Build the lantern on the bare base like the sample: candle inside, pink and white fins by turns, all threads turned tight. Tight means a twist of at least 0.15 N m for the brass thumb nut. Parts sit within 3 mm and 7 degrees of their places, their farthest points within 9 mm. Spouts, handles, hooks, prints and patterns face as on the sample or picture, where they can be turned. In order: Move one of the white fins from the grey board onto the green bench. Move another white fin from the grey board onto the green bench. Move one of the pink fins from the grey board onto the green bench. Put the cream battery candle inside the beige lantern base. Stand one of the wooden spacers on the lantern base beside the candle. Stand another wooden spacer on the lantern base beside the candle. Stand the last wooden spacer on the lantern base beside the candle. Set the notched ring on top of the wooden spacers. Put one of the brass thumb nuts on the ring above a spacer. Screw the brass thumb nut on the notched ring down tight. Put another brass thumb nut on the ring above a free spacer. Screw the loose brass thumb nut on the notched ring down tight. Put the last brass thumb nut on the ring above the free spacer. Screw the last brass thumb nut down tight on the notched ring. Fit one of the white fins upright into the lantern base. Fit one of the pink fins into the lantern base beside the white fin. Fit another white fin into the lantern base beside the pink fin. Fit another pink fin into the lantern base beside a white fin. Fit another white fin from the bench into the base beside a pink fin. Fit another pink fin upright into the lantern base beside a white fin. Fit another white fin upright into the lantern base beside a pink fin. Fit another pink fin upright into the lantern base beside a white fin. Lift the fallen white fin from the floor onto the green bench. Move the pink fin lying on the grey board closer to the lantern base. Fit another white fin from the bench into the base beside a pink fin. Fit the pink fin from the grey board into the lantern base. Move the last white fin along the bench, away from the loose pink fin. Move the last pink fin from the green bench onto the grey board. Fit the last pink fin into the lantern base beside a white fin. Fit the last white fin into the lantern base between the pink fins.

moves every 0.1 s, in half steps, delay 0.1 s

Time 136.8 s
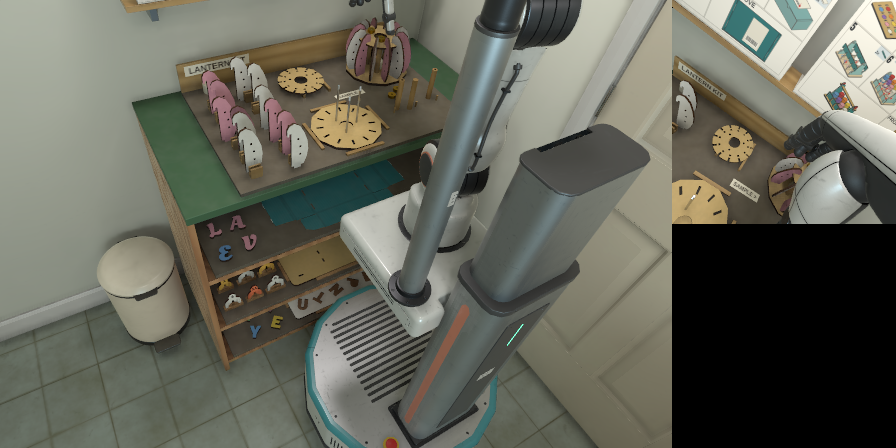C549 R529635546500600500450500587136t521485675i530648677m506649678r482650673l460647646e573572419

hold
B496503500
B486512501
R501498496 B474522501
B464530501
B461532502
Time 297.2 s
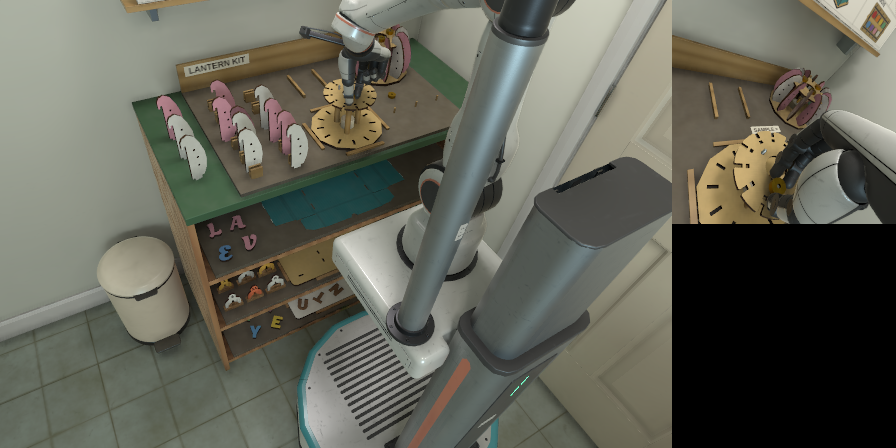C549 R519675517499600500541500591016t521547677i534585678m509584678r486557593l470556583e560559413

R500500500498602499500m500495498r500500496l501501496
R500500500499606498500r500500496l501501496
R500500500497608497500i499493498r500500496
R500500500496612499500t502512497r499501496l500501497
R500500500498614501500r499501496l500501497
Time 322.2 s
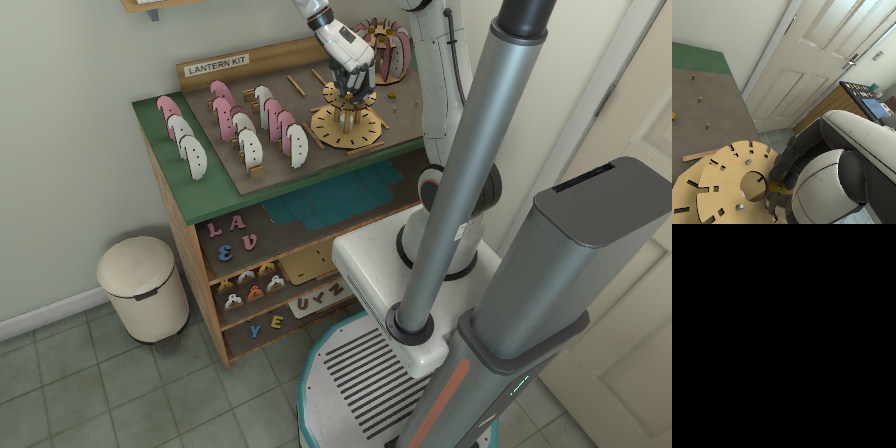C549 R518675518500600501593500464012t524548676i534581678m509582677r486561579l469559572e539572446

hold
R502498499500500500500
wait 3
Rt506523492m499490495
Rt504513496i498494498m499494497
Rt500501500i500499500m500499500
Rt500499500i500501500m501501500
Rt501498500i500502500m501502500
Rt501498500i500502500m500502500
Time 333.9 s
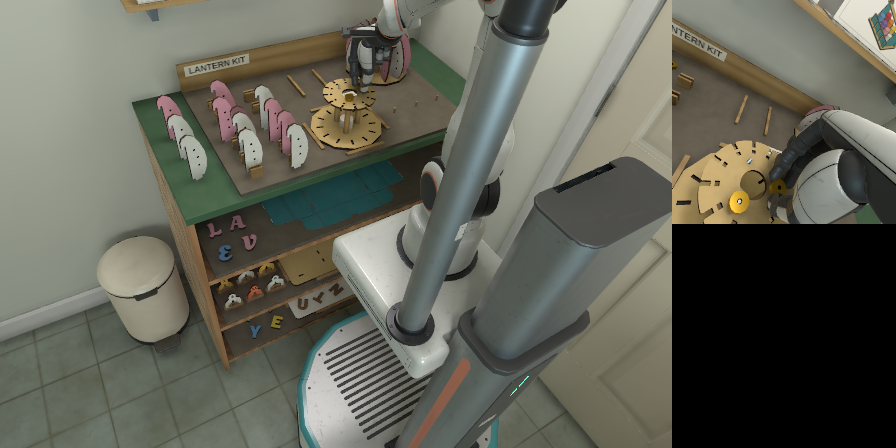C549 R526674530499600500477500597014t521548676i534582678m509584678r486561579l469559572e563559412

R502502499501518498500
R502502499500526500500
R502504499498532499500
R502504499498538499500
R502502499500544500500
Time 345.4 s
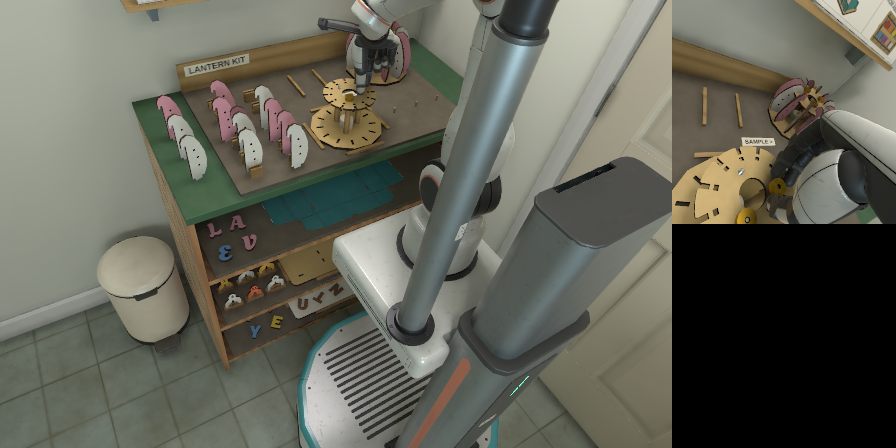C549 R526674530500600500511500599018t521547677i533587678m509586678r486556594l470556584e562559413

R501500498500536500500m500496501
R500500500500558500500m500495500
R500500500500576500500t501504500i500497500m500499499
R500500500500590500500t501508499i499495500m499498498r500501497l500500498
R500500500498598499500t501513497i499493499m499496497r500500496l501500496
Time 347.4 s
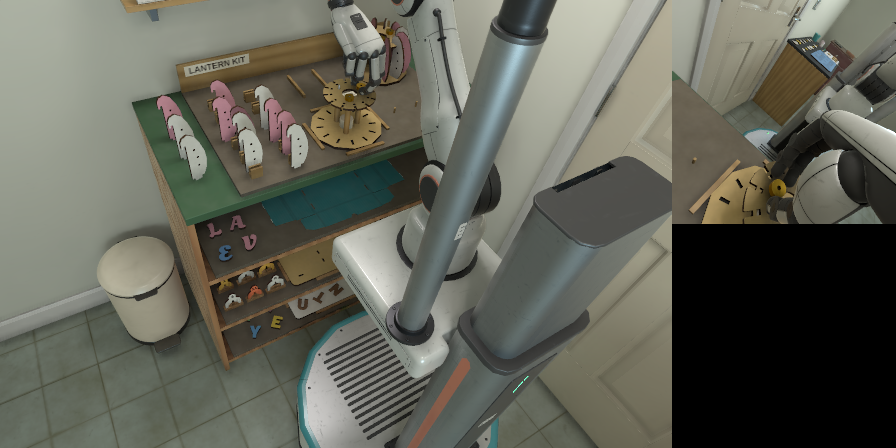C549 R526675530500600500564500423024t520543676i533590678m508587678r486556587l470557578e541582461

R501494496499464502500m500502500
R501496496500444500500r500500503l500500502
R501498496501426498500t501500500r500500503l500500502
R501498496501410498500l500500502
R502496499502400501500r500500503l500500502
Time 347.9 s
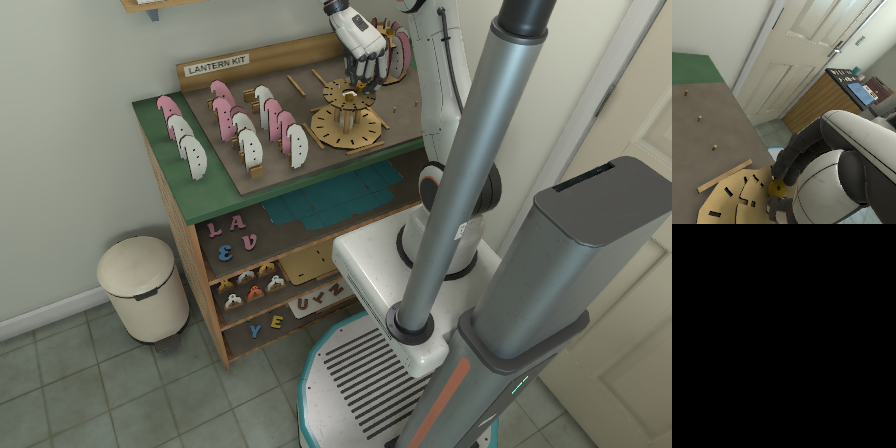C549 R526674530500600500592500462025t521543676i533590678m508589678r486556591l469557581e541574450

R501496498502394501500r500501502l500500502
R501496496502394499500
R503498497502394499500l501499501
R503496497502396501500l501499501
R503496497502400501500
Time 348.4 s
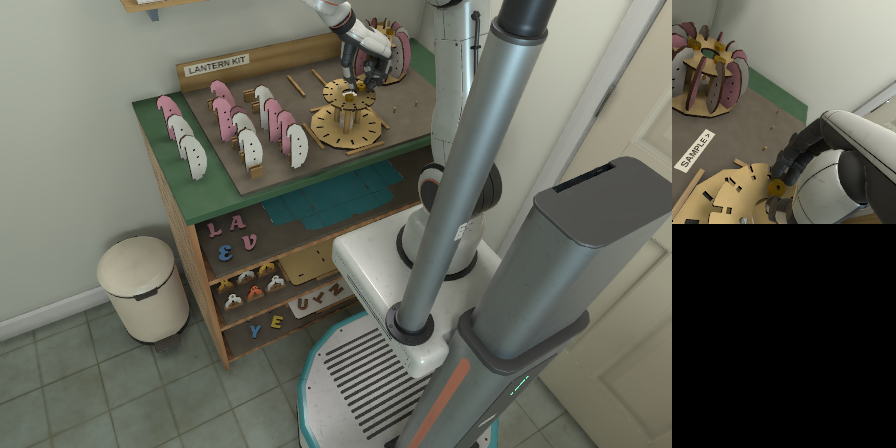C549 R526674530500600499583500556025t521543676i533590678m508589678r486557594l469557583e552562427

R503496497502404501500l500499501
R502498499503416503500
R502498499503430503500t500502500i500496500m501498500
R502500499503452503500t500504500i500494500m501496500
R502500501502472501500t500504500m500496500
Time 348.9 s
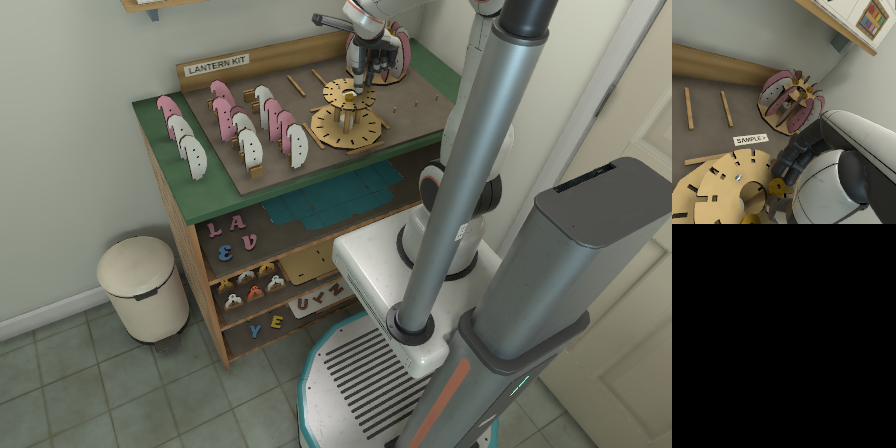C549 R526674530500600500519500598023t521544676i533588678m509588678r486557594l469555584e562559414

R504502501502496501500t500504500m500495500
R502500499499520502500t500499500i500500499m500495500
R501500498499544502500m500499500
R501500498500566500500t500504499i500495499m500499499r500500499
R500500500501584498500t501509498i499493499m499497498r500500496l501501497
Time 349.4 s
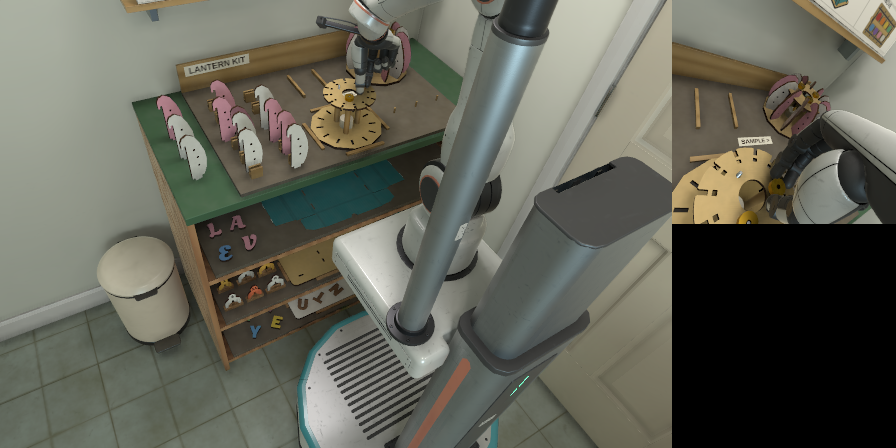C549 R526675530499600500534500594019t521545677i534586678m509584678r486557594l469555584e559559417

R500500500499592498500t501512497i499492498m499496498l501501496
R500500500498598499500r500500496
R500500500498606499500t502511497i499493498m500497499r499500496l501501496
R500500500498608499500r499500496
R500500500496610499500r500501496l501501497
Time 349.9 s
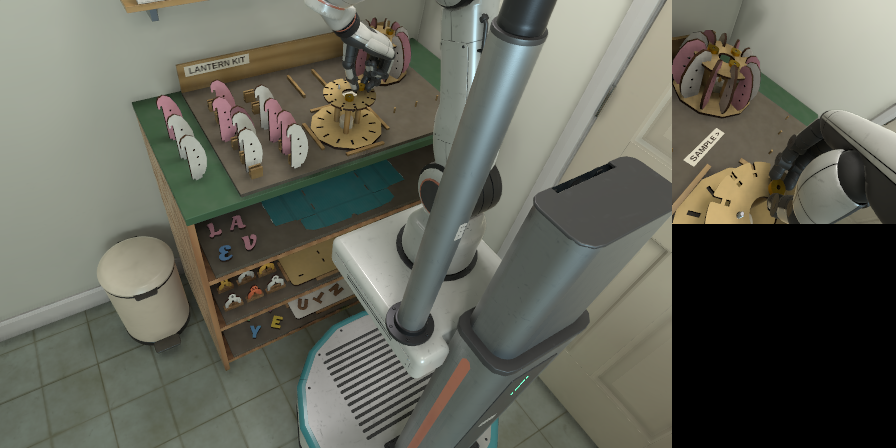C549 R526674530499600501595501531014t520548676i534584678m508582677r486557588l470557579e545566437

R502500501496612499500m500498499r500501496l500501497
R502500501498614499500i498494498
R502500501498604501500t501505499i499497499m500499500r500500499l500500499
R502500501498592501500t500499500i500501500m500500501r500499502l500499502
R502500501498564501500m500501500
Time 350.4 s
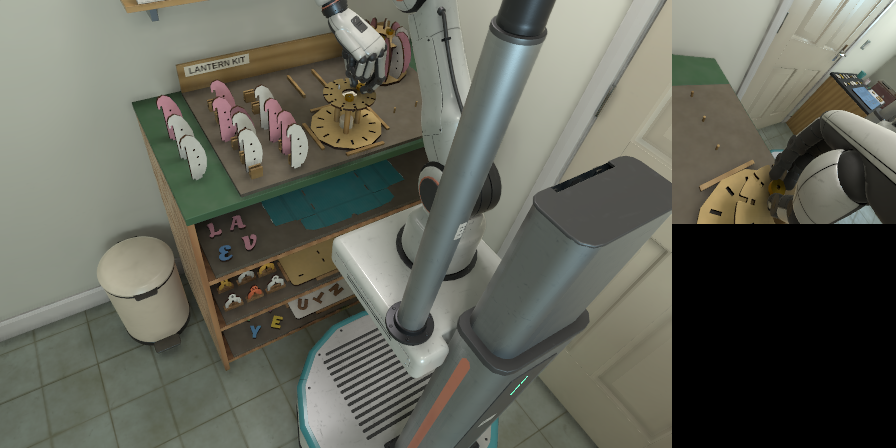C549 R525675530501600501578500437015t520547676i534584678m509582677r486558584l469558576e540580459

R502500501498528501500t500498500i500502500m500502500
Rt501498500i500502500m500503499
Rt501497500i500504500m500504500
hold
Rt500499500i500504500m500503501r500500502l501500502
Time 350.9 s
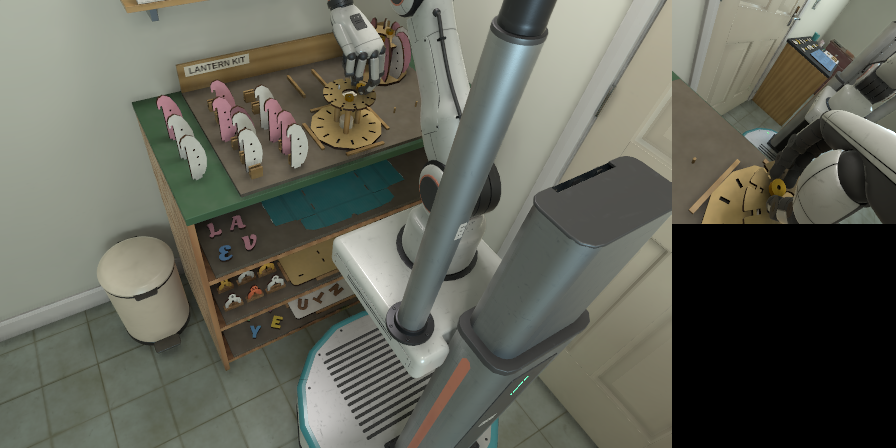C549 R525675530500600500563500423022t520544676i534588678m509586677r486557586l469557578e541582462

R501496498501490502500i500502500r500500503
R501494496501476502500t501500500m500502501l500500502
R501492496500456500500i499500500r500500503l500500502
R501496496501436498500r500500503l500500502
R501498496502418499500r500500503l500500502
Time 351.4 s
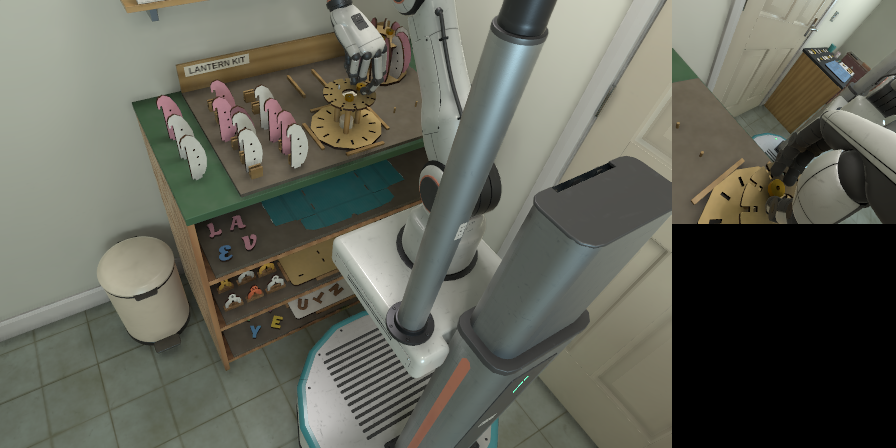C549 R526674530499600500580500440025t521543676i534590678m509589678r486557590l469557581e540578456

R501498496502406501500r500500503l500500502
R502496499501398498500
R502496499502394499500l501499502
R503496497502396499500
R503496497502396501500
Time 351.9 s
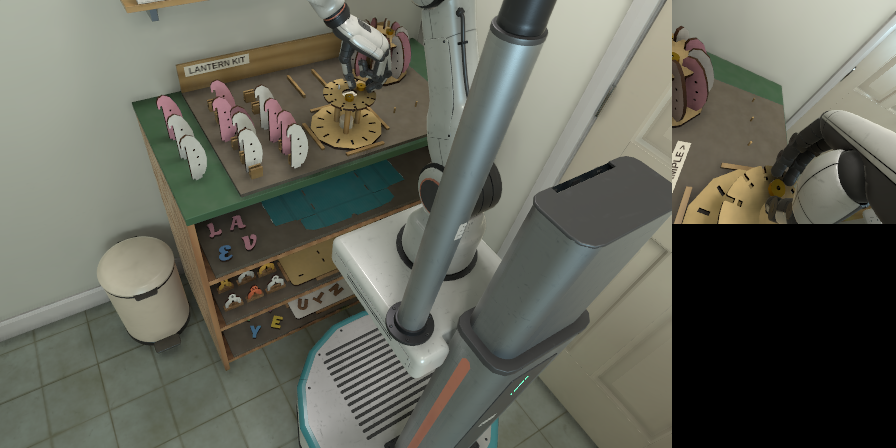C549 R526674530499600500596501527025t521543676i533590678m509589678r486557593l470556584e547565435

R501498496502396501500
R503498497504400501500
R503496497504410501500
R502496499502420501500
R502498499501438502500t500504500i500494500m500495500
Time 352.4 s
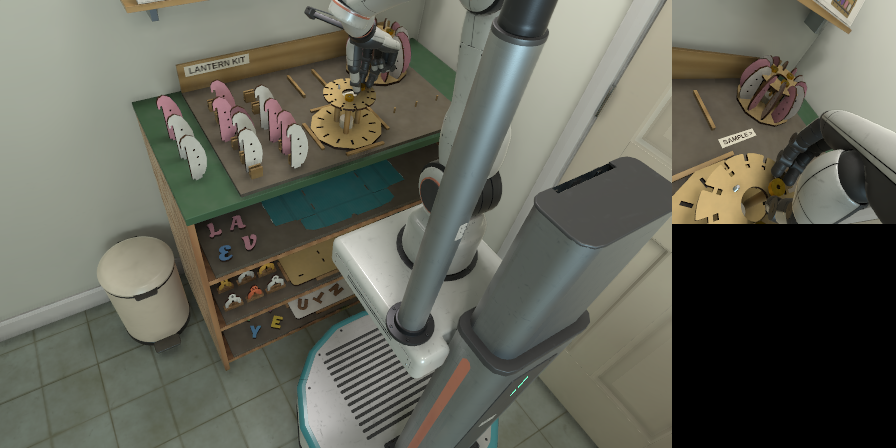C549 R526674530500600499537501593025t521543676i533590678m509589678r486557593l470556584e560559416

R502500501503460503500
R504500501503482503500t500504500i500494499m500494499
R502502499502506501500t500504500i500500499m500494499
R501500498500530500500t500499500m500495500
R501500498500552500500t500501500i500498500m501500500
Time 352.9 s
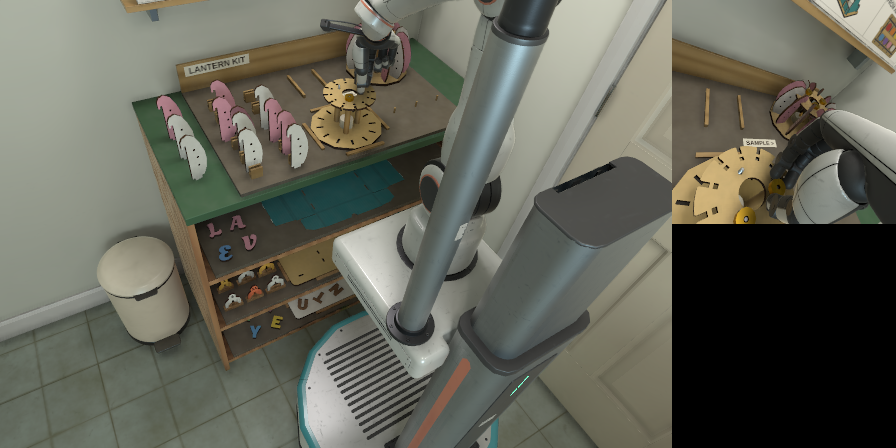C549 R526675530500600500517500598016t521547677i534587678m509583678r486557593l470556584e561559414

R501500498500572500500t500505498i499494499m500498498r499501499l500500499
R500500500500588500500t501510497i499493498m500496497r500500496l500500496
R500500500498598499500t501511497i499493498m499495497l501501496
R500500500498602499500r500500496l501501496
R500500500498606499500m500496499r500500496l501501497
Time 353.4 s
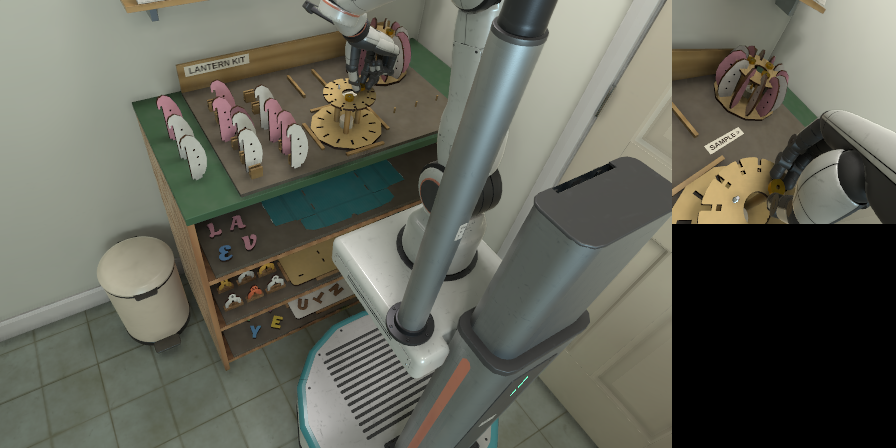C549 R526674530499600501580500560015t521548676i534585678m509582677r486557590l470556580e550563430

R500500500496610499500m500497499r500500496l501501497
R499500502496610499500r500501496l500501497
R499500502496612499500r500501496l500501497
R502500501498612501500t502508498i499496499m500498499
R502500501498600501500t501503500i500499500m500499500r500499501l501500501
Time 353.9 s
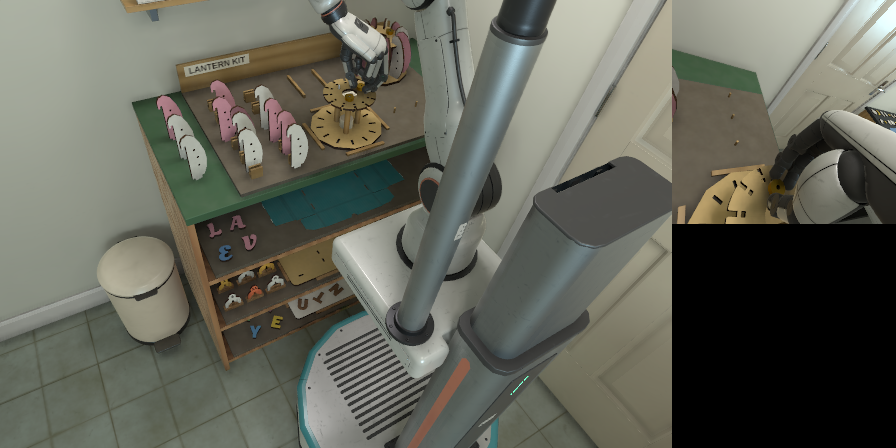C549 R525674530500600501593500462014t520548676i534585678m509582677r486558584l470558576e540576454

R502500501498584501500t500499500i500501500m500501500
R502500501498548501500t500499500i500501500r500499503
R502500499499518502500t500498500i500502500m500502500r500500501
Rt501498500i500503500m500502500
R502498499499500502500t501497500i500503500m500503500
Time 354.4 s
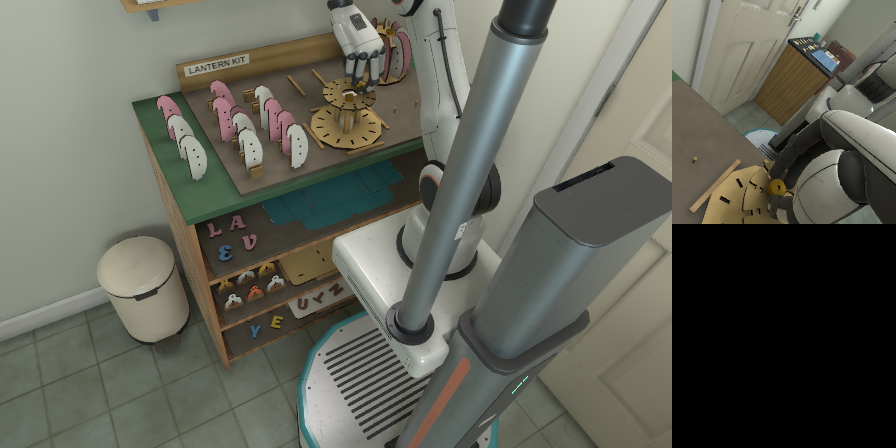C549 R525675530500600501563500423019t520545677i534587678m509584678r487557586l470558577e541582461

hold
Rt500499500m500503500r500500502l500499502
R501498498500498500500m500503500r499501505l500498504
R501496498500484500500l501498504
R501494498500468500500i499500500r499501505l500498504
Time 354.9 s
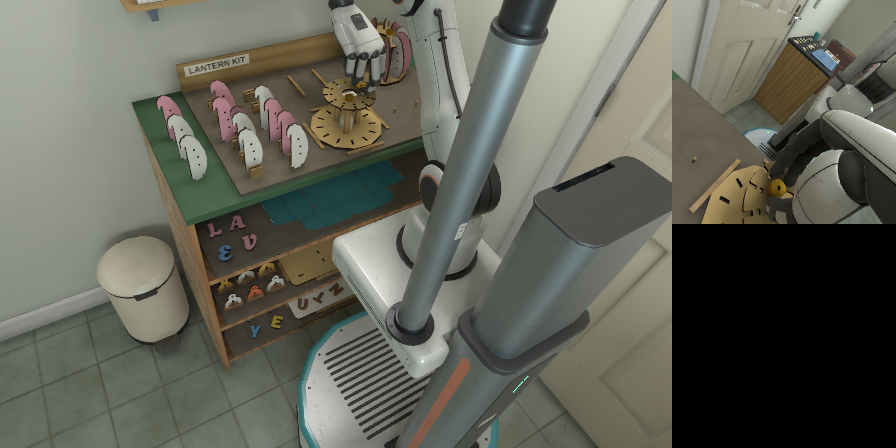C549 R526675530500600500565500424025t521543677i534589678m509589677r486557589l470556580e541581461

R501496498500448500500r500500503l500500503
R501498498500430500500t501500500r500500503l500500503
R501498496502412501500
R501496496502400499500
R501496496502394499500
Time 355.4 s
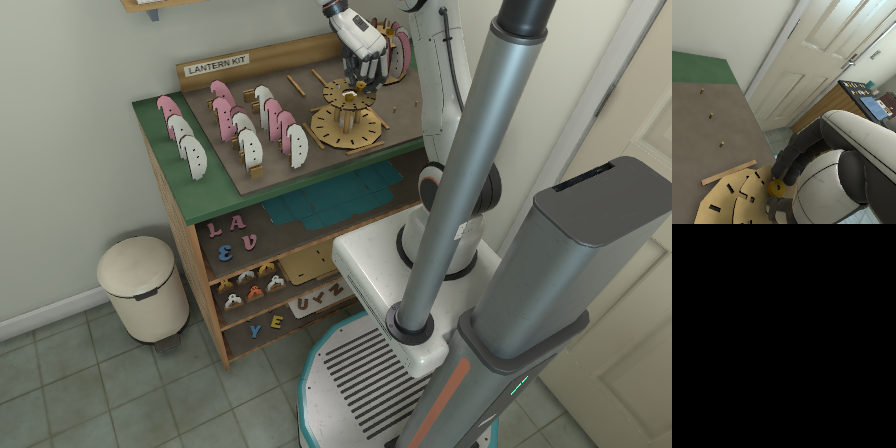C549 R526674530499600500597501476025t521543677i533589678m509589678r486557594l470556584e542572447

R502496499502394499500
R502496499502394501500
R501498496502396501500
R503498497502400501500
R503498497502404501500
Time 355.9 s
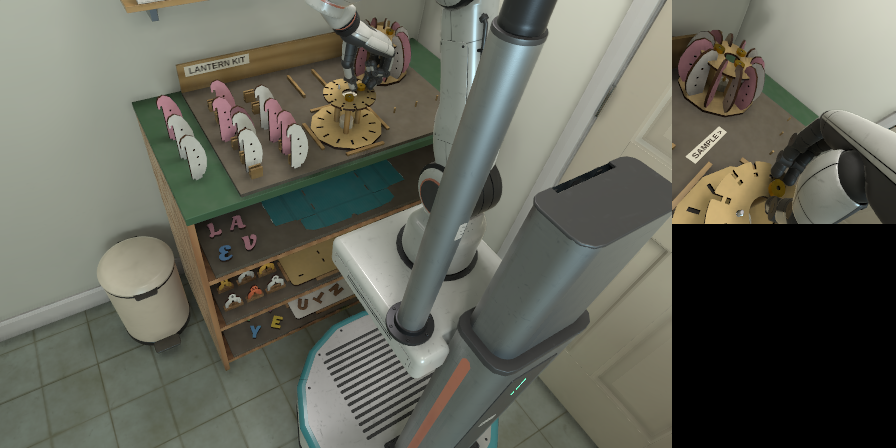C549 R526674530500600499573501568025t522543677i533589678m509589678r486557594l470556585e554561424

R503496497503412503500
R502496499503426503500t500502500i500497500m500499501
R504498499503448503500t500505500i500494500m500496501
R504502501502468501500i500494500m500495500
R502502501502490501500t500505500i500499500m500494500
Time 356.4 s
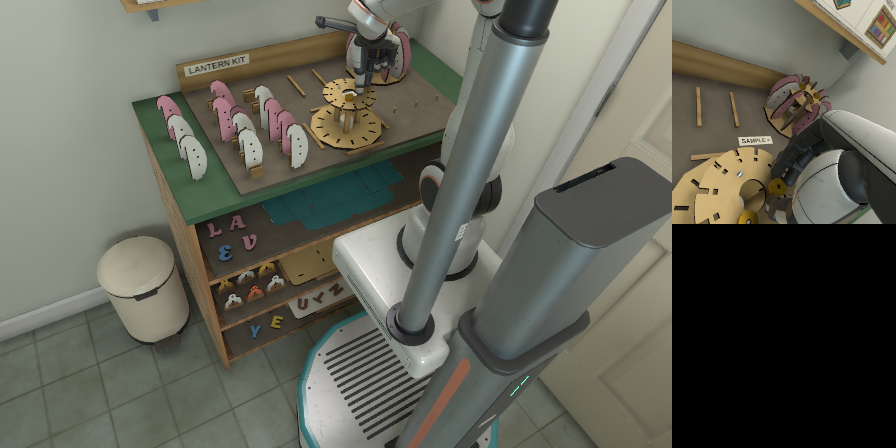C549 R526674530500600500515500599020t522546677i534587679m509587679r486557594l470556585e562559414

R501500498501514502500t499500500i500500499m500494500
R501500498499540502500m500498500
R500502500500562500500t500504498i499494498m500498498r500500499l500500499
R500502500500580500500t501509497i499492498m500496497r500500496l500500497
R498500499500592500500t502513497i499491498m500495497l501500496
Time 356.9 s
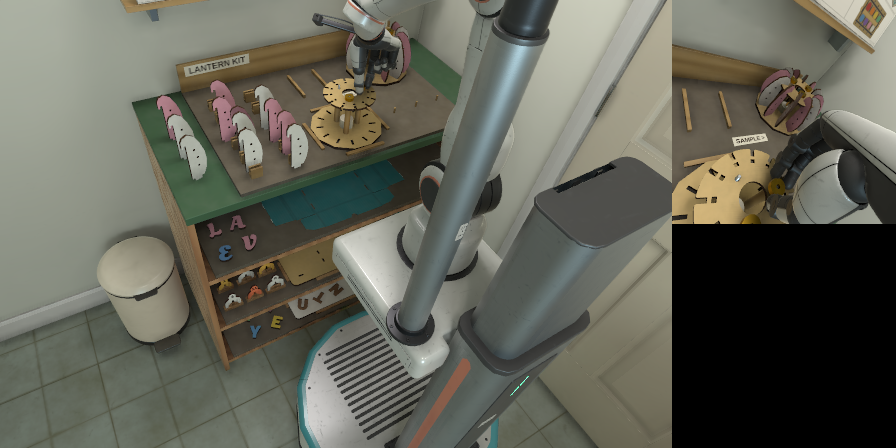C549 R526675530499600500544500590017t521546676i534585678m509584678r486557594l470556584e558560419

R498498499499598498500r500500496l501501496
R498498501499604498500r500500496l501501496
R499500502498608499500r500500496
R499500502496610499500r500501496l500501497
R499500502496614501500t504512496r500501496l500501497
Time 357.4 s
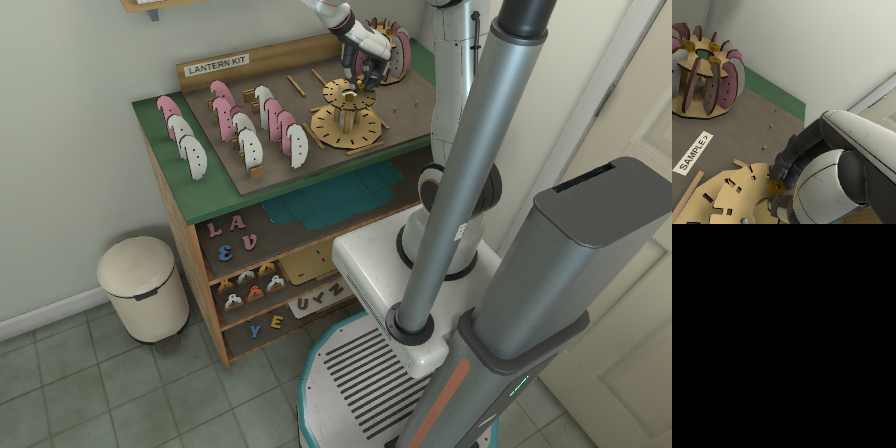C549 R526675530499600502599500516015t520547677i534584678m509583677r486557587l470557578e543569442

R501500502498614501500
R502500501498608501500t502506498i499496499m500498499r500500499
R502498501498594501500t500501500i500499500m500499500r500500502l500499502
R502498501498570501500t500499500i500501500m500501500
R502500501498534501500t500499500i500502500m500502500r500500502
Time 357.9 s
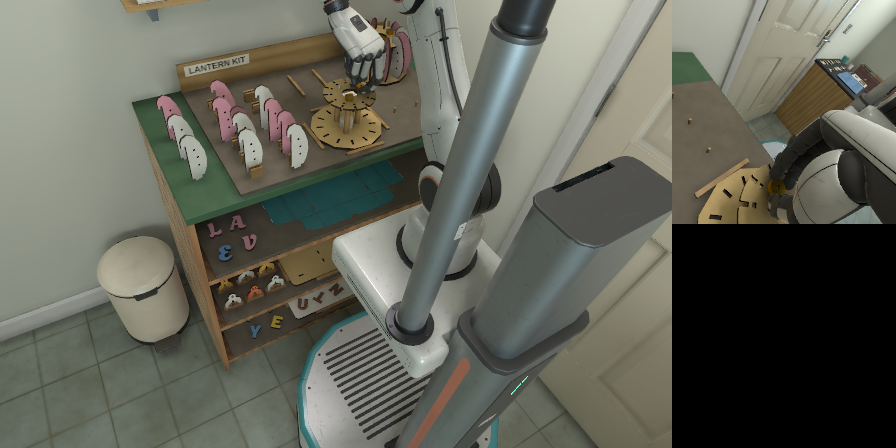C549 R525675530500600501570500429016t520546677i534584678m509583678r486558585l469557577e541581461

Rt501498500i500503500m500503500
R502498499499502502500t500498500i500503500m500503500
Rt500496500i500503500m500504500
R501498498500500500500t500498500i500503500r500500502l501500502
Rt501499500m500502500r500500503l501499503
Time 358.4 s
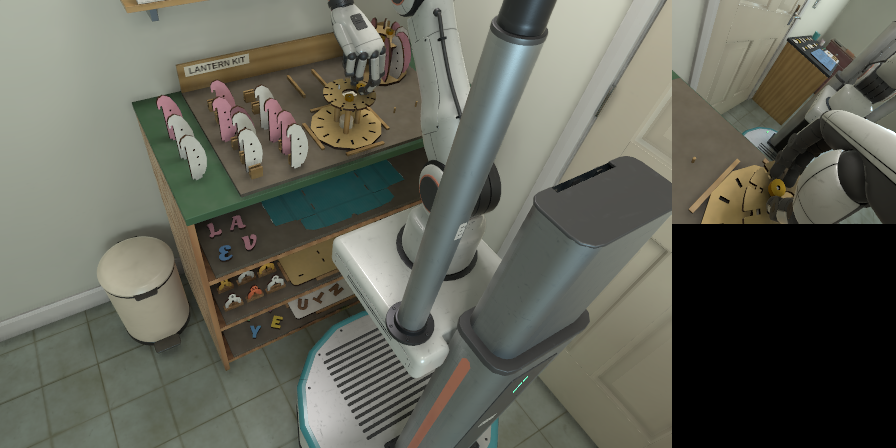C549 R526675530500600500563500422024t519543677i534588678m509588677r486558586l469557578e541582462

Rt502501500i499501500m500501500r500499506l501499505
Rr499500503l500499504
R502498499500498500500m500501500r499500503
R502496499500486500500r500500502l500500502
R502494499502470501500r500500502
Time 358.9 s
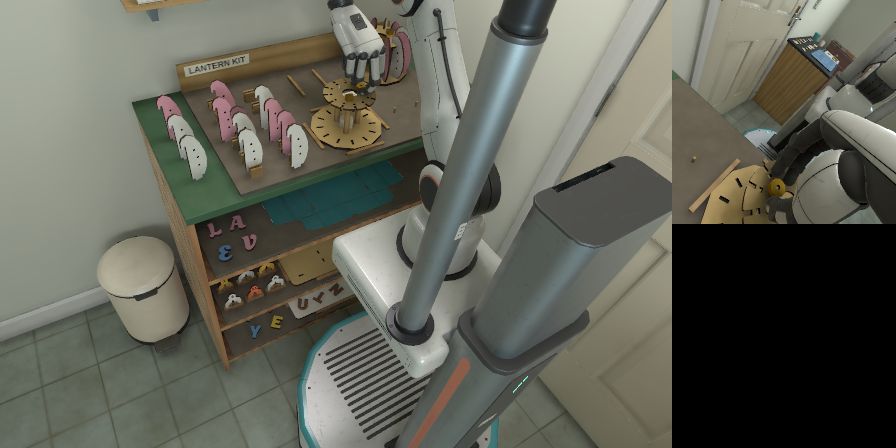C549 R525675530500600500565500424025t521543677i533590678m509589678r486557592l469555583e541581461

R501494498502450501500
R501498496500432500500
R501498496501414498500
R503498497502402499500
R501496496502396501500
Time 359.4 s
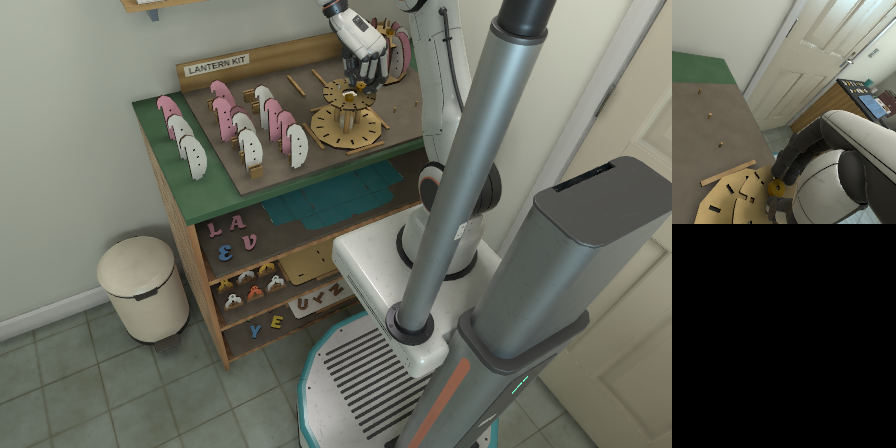C549 R526674530500600500597500475026t521543677i533590678m509590678r486557594l470556584e541572447

R503496497500394500500
R502496499502394499500
R502498499502396499500
R501498496502398501500
R503498497501404502500
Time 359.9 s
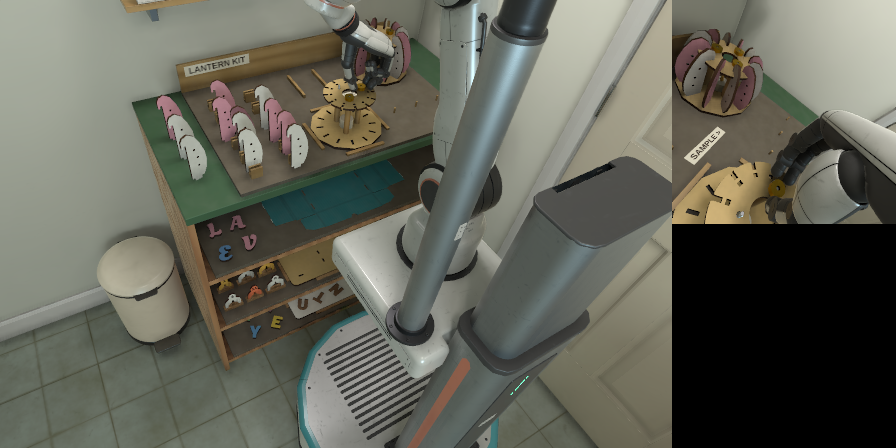C549 R526674530500600499574500567026t521543677i533590678m509590678r486557594l470556584e554561425

R503496497503414503500
R502496499503424503500t500501500i500498499
R502498499504444501500t500505500i500494499m500496500
R504502501504464501500
R502502501501490502500t500505500i500496500m500496500
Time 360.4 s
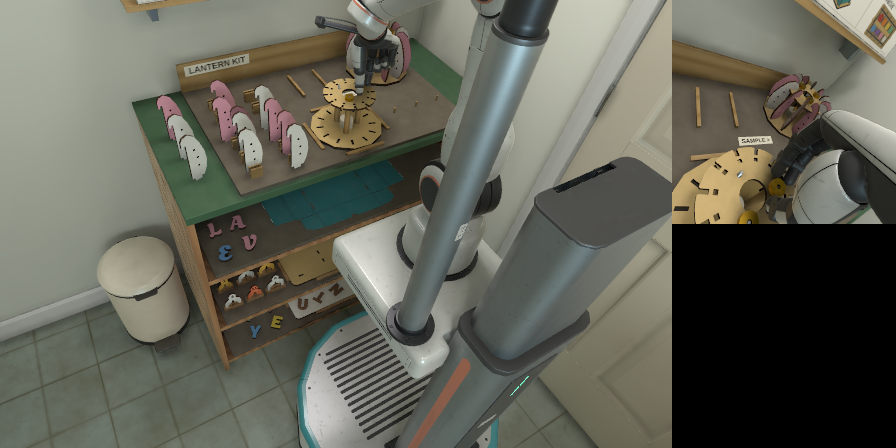C549 R526674530501600500515500599021t521545677i534587678m509588678r486557594l470556584e562559414

R502500499499512502500t500501500i500502500m500496500
R501500498499538502500t500499500m500496500
R502500501500560500500t500502499i500499500m500500499
R500500500501578498500t501506499i499496500m500499499r500500499l501500499
R500498500501590498500t501511497i499493499m500498498r500500496l501500496
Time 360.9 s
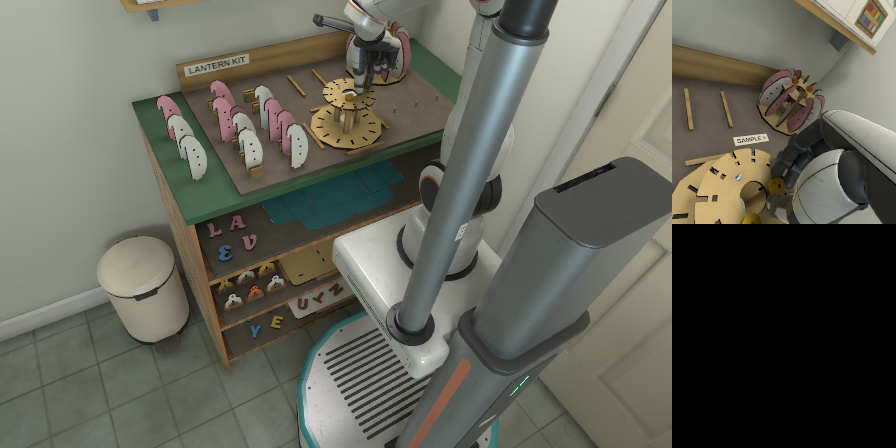C549 R526675530499600500543500590018t521547677i534587678m509584677r486557594l470556584e558560419

R499500502498598499500t502512497m500496499
R499500502498604499500t502512497i499493498r500500496l501501496
R499500502498608499500i499494498r500500496l501501496
R499500502496610499500r500500496
R501500502496612499500r500501496l500501497
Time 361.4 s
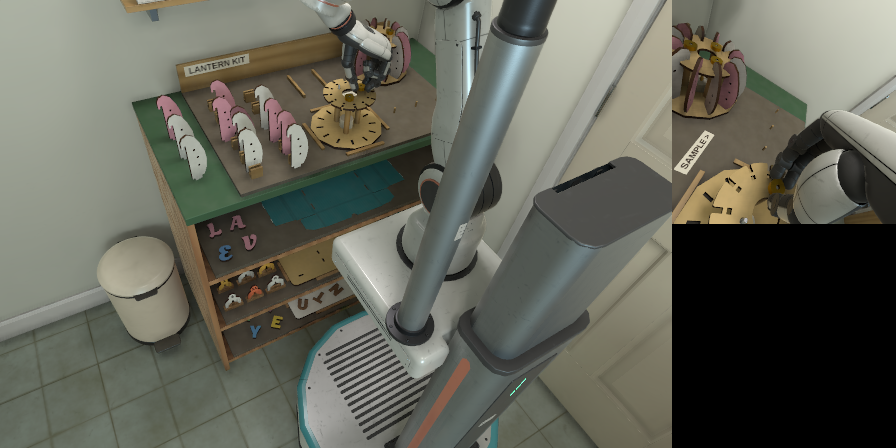C549 R526675530499600502598501518015t520548677i534585678m509583677r486557587l470557579e544568441

R501500502498612499500r500501496l500501497
R502500501498610499500t502507498i499497499m500498499r500500498l500500499
R502500501498596501500t501501500i500499500m500499500r500499501l501499501
R504500501498572501500t500499500i500501500m500501500r500499503
R504500501498538501500t500498500i500501500m500502500r500500502
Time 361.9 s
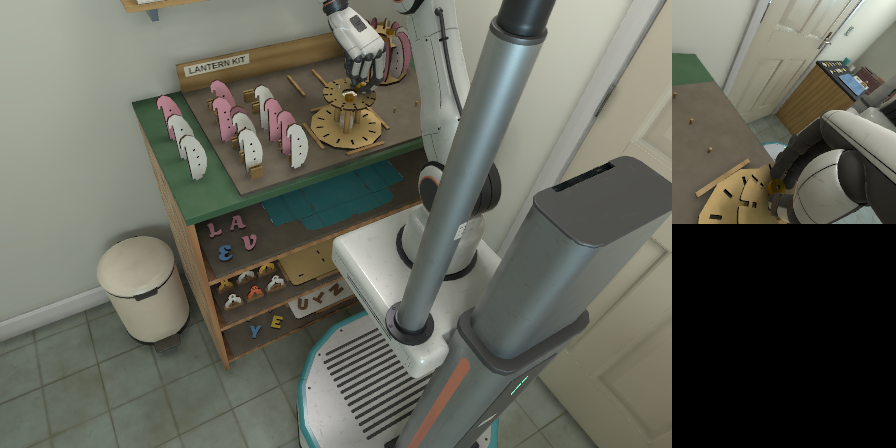C549 R525675530501600501571500429016t520547677i534586678m509583677r486557585l470557577e540581461

Rt500498500i500502500m500503500l500500501
Rt501498500i500503500m500503500
R501498498t501497500i500503500m500503500
hold
Rr500500503l501500502
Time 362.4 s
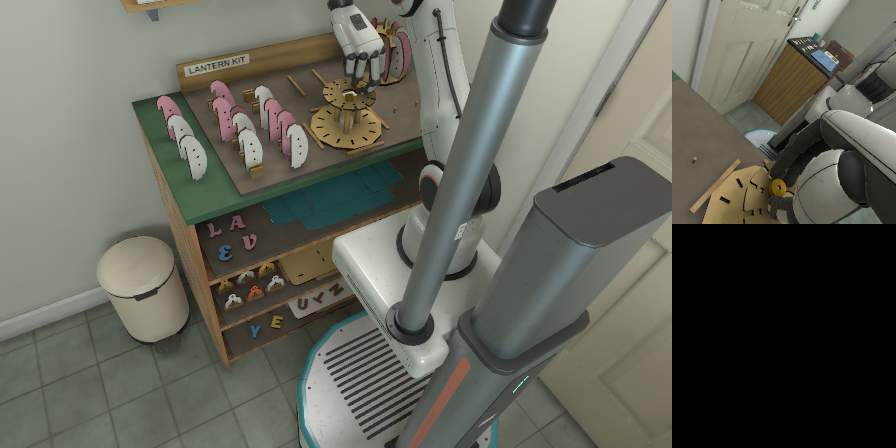C549 R525675530501600500563500423024t520544677i534589678m509588677r487557586l470556578e541582462

R501498498t501500500m500501501r499501504l501499503
Rr499501505l501498504
Rr500500503l500500502
R501498498m500501500r500500503l500500503
Rr500500502
